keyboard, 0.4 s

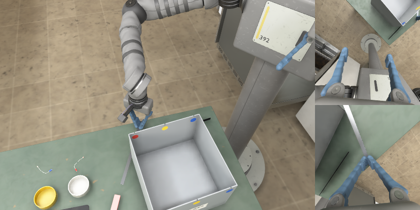R -63 880 565, -1 100 -1, -92 0 38, 0. L 389 492 461, 0 100 0, -75 0 67, 124. Camera 894, 1 80 60, 100 -1 0

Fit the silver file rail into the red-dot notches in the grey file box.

R> f1 z8
